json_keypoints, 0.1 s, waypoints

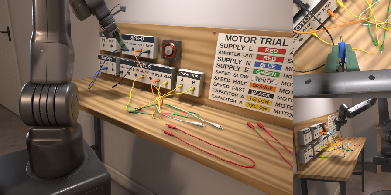R 444 306 1072, 51 -24 -82, -43 -90 0, 11. Base. Camera -32 -545 1187, 55 76 -34, 82 -57 5
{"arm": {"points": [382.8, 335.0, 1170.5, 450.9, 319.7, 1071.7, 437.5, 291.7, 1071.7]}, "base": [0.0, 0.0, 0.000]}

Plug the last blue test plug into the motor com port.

{"arm": {"points": [433.1, 301.3, 1136.0, 502.3, 302.2, 1037.4, 499.6, 281.9, 1037.5]}, "base": [0.0, 0.6, 0.000]}
